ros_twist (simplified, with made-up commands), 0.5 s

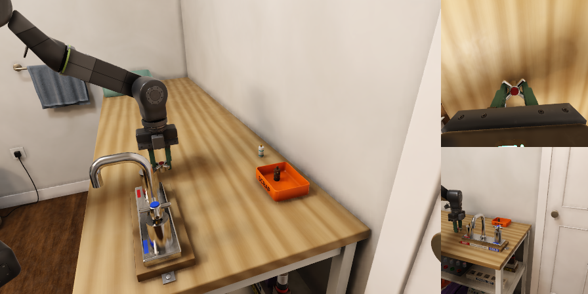R 535 -291 856, 0 0 -100, 74 -67 0, 32. Camera 22 -834 1262, 76 49 -44, 52 -85 -5

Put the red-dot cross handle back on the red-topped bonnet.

twist: {linear: {x: -0.028, y: -0.015, z: 0.161}, angular: {x: 0.00, y: 0.00, z: 0.63}}
gripper: {position: 0.000}
